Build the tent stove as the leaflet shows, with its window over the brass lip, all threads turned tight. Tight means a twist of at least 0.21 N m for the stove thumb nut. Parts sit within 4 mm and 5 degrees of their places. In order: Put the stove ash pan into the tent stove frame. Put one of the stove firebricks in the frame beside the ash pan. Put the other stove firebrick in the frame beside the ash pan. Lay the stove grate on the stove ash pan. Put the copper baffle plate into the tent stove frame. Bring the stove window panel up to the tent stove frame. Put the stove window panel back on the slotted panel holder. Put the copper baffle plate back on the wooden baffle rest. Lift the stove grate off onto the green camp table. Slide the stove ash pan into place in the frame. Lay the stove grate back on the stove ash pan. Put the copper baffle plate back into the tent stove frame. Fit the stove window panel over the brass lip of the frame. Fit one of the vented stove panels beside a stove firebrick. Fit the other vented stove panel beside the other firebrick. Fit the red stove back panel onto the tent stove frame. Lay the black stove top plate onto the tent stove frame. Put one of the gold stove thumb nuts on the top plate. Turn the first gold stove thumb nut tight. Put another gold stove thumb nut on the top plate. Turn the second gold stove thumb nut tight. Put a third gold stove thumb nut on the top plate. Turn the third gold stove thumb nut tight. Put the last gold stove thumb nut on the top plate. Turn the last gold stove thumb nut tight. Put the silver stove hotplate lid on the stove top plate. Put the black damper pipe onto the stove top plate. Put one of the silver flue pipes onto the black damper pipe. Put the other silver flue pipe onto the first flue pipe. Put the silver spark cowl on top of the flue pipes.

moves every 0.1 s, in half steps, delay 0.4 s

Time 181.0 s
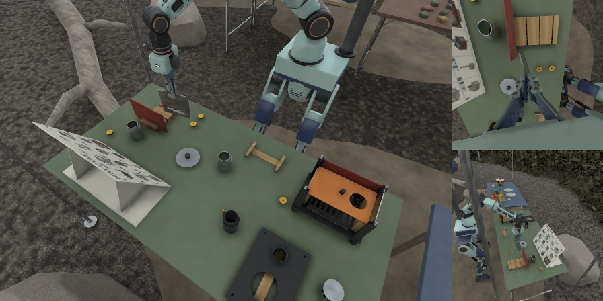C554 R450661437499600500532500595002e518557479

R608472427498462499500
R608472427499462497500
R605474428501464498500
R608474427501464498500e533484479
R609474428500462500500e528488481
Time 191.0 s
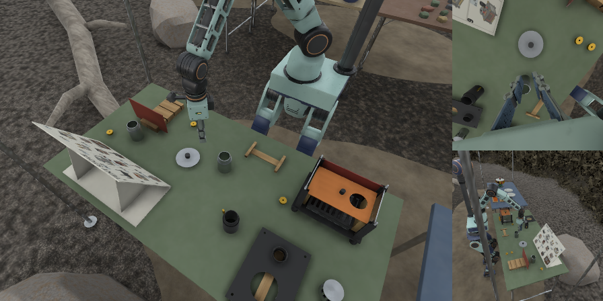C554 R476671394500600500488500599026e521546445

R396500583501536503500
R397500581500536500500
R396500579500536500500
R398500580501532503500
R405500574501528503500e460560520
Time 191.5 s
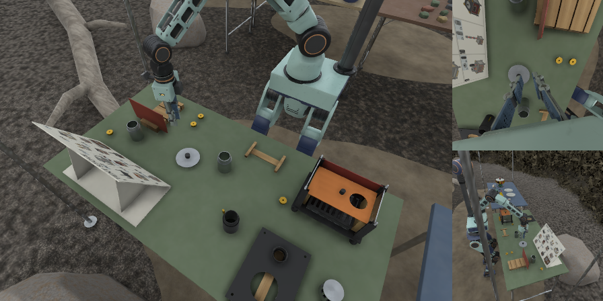C554 R449671416500600500519500598026e512553455

R417500565501524503500
R431502554501518503500
R451500538501510503500
R466500525502506501500
R483500511
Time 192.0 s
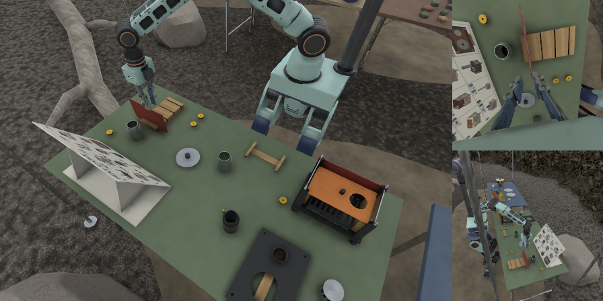C554 R422671437501600500548500588026e501567460

hold
hold
hold
hold
R503514506499500502500
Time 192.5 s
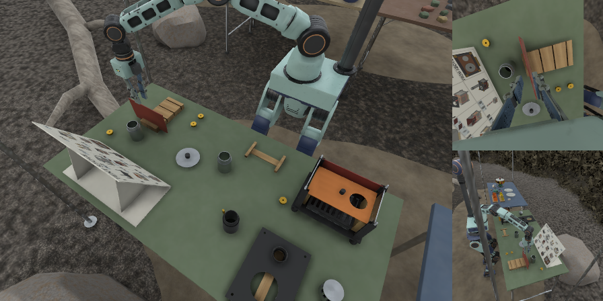C554 R412671445501600500554499584026e495579461

R505532512
R505548512
R503556504
R502548501
R500536500
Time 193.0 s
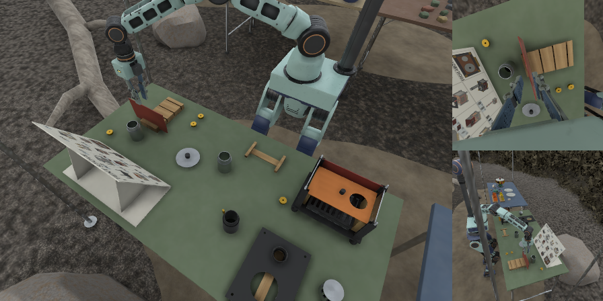C554 R412673445500600500554500584026e495578461

R500518500
hold
hold
hold
R500500500498500499474
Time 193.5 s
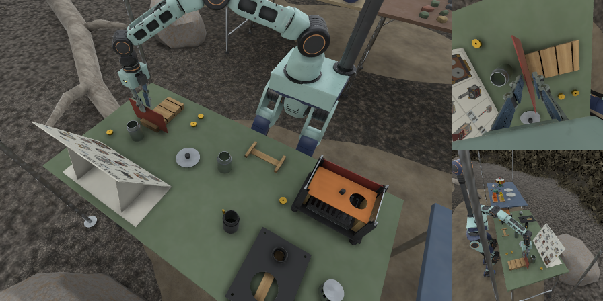C554 R413685447500600500554500584026e493582462

hold
R500500500500500500500
hold
hold
hold
R500496500
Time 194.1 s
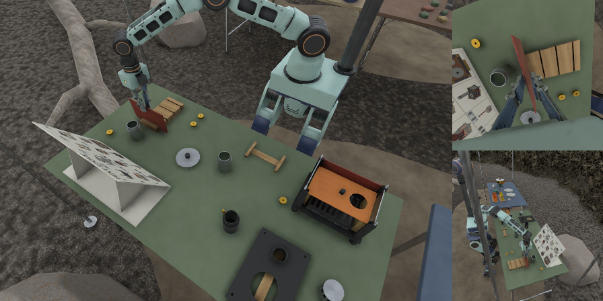C554 R413685447500600499554501584014e493583463

R500482500
R500462500
R504436497
R511418492e520456506
R534424477
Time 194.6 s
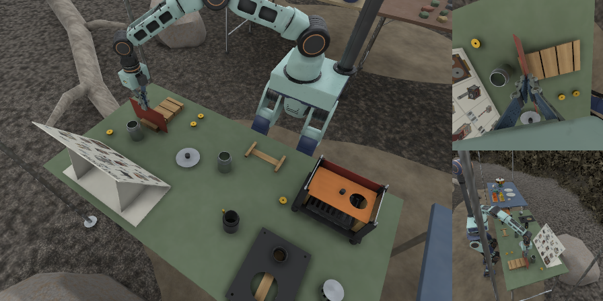C554 R413685446500600500554500584002e493583462

R560440459
R586456439
R600464428
R607470425
R609472426e559434477
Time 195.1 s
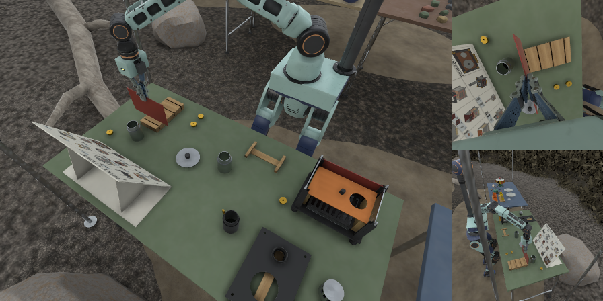C554 R418668443499600500554501584002e498572463

R606472427e559442479
R606472427e558448476
R606472427e559454474
R604472426501500498500e560460472
R603472427e557464473
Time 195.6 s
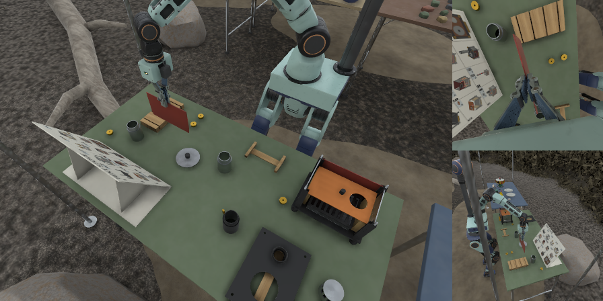C554 R445660424499600500554501584002e515550457

R605470424e559468474
R606470427e558472476
R603472427
R602474429
R604472426
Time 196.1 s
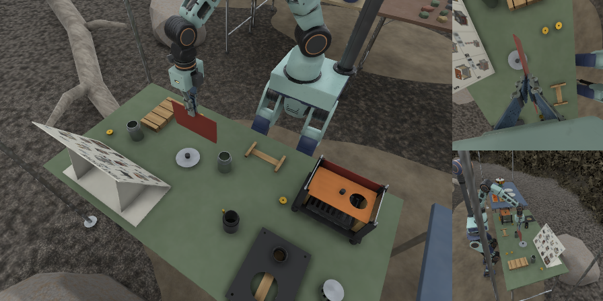C554 R474653404499600500555501584002e532538451

R603472427501500498500
R603472427
R601472427
R603472427e520498483
R601474427
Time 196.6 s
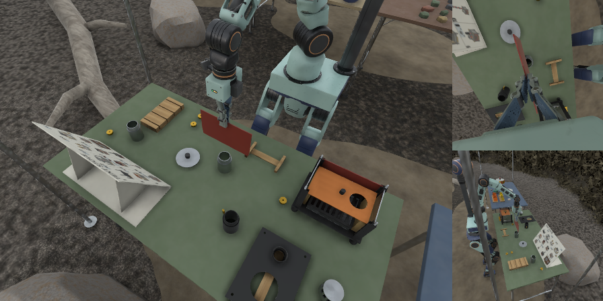C554 R502646384499600499555501584002e547531445

R604474426
R607476425
R607478425
R602484425
R605488424e491520443
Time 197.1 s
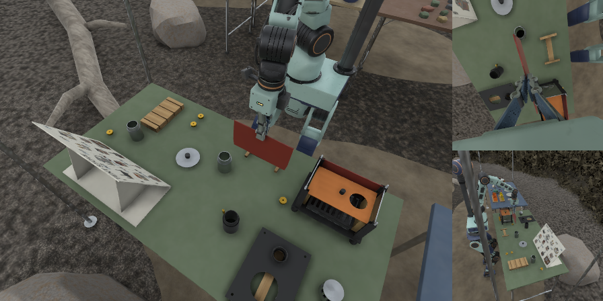C554 R530639364499600500555501584002e555529440

R607490425
R604488426
R604488426498498499500
R598494429
R576514445
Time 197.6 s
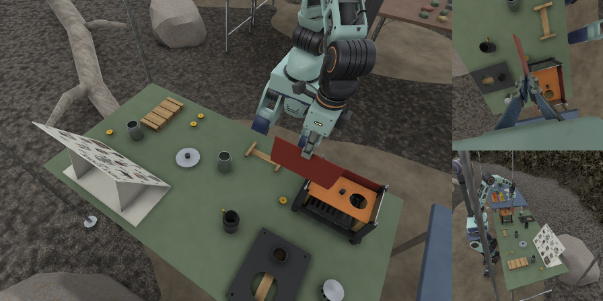C554 R560635344499600500555501584002e556533427

R552532464e505530451
R525538482
R507532495
R499516502
R499502502
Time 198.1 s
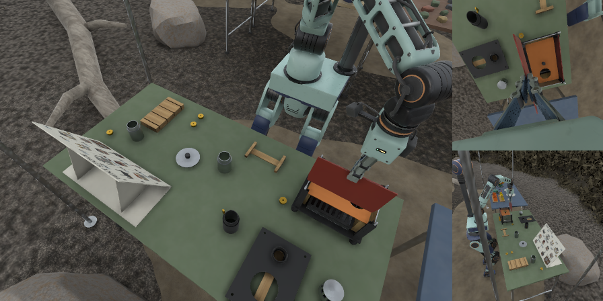C554 R584636327499600500554501584002e560541409

hold
hold
hold
hold
R500498500
hold
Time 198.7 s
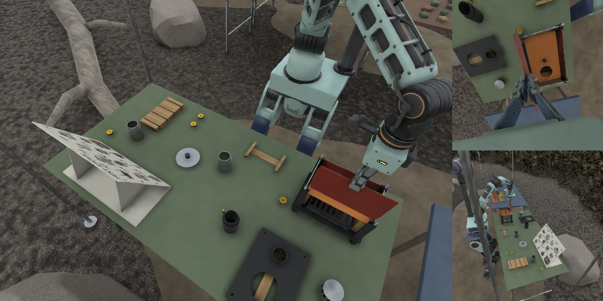C554 R586642325500600499554501584002e560544404

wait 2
R499502502
R500510504498502499500
R500518504
R501520503
R500522500
R499524502
R499528502
R500536500
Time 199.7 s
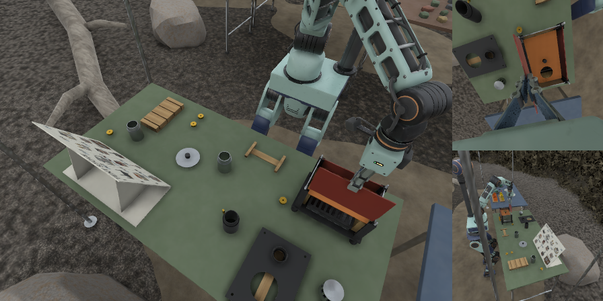C554 R586645326500600498555502584002e559544404

R500552500
R500566500
R502574501e491528470
R499572502
R499562502
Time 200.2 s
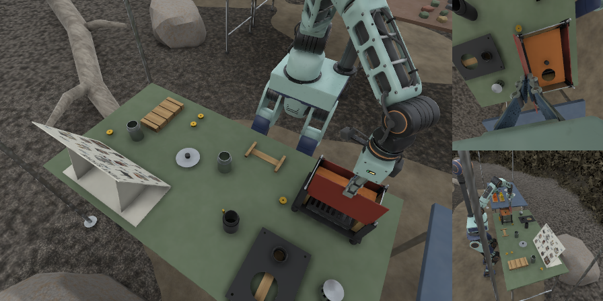C554 R586655325500600498555501584002e559546402

R501550503
R500534500
R500522500
R499510502
hold
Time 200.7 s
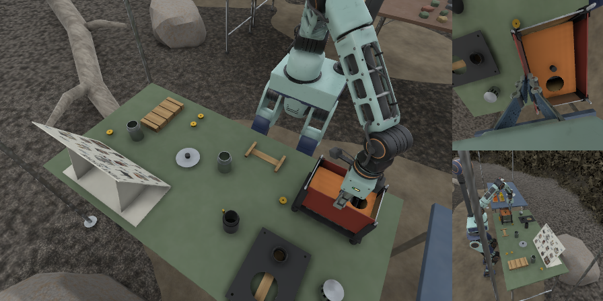C554 R586674325500600498554501584002e558553394

hold
R499504502500500500540
R499504502500500500540
R500502500500500500540
R500500500500500500540
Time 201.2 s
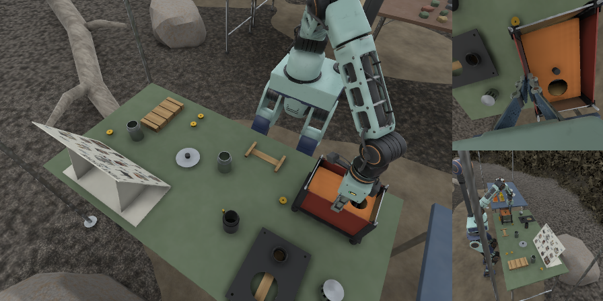C554 R586678325500600498554502584002e558556391

R500500500500500500535
hold
hold
hold
R500496500
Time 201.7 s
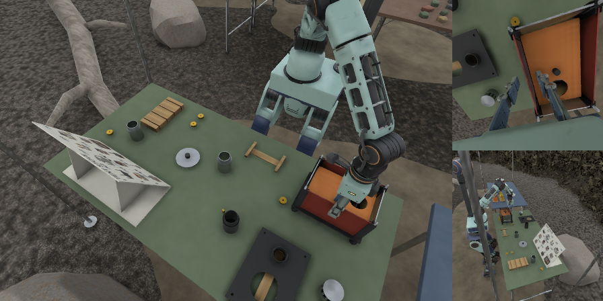C554 R586679326500600498554502584052e558556391

R501482498
R499466497
R487452491
R469448477e480494512
R443470454
R419502440
